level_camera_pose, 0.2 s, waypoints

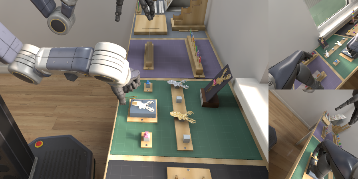R -43 433 496, 13 99 3, 6 -4 100, 0, tips 17 34 107, 19 55 109, 6 43 70, -10 40 62, -22 40 56. L -12 266 726, 8 98 -16, -95 13 28, 96, tips 15 12 123, 21 -106 124, 4 -106 125, -13 -107 122, -28 -104 102. Camera 475, -2 63 78, 100 3 0
R489608374513599503506496600000t500500500i500500500m500500500r500500500l500500500 L497567431508598484405513528096t500500500i500500500m500500500r500500500l500500500

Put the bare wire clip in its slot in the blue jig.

R489611374511599504505496600001t500503499i500498498l501500500
